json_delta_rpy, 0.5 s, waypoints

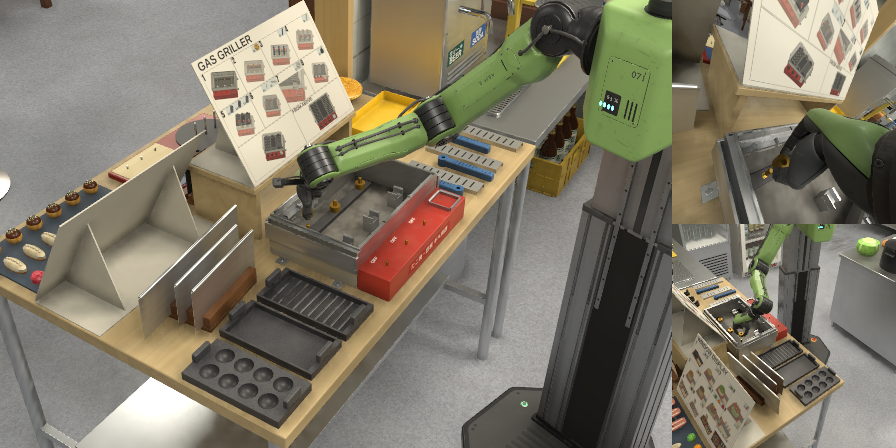R 377 -553 926, -4 -5 -100, -56 -83 6, 9, tips 15 30 124, 15 64 125, 7 45 63, -10 43 56. Base. Camera 1317 616 2008, -53 -60 -60, -75 66 0

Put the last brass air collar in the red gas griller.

{"arm": {"position": {"x": 0.2, "y": -2.0, "z": -28.4}, "rotation": {"roll": 0.8, "pitch": -1.2, "yaw": 0.5}, "grip": 0.00, "thumb": {"thumb_x": 1.0, "thumb_y": 20.0, "thumb_z": -7.0}, "index": {"index_x": 3.1, "index_y": -18.9, "index_z": -6.9}, "middle": {"middle_x": 0.0, "middle_y": 0.0, "middle_z": -0.1}, "ring": {"ring_x": 0.0, "ring_y": -0.9, "ring_z": 0.6}}, "base": {"forward": -0.1, "left": 0.0, "turn_left": 0.1}}
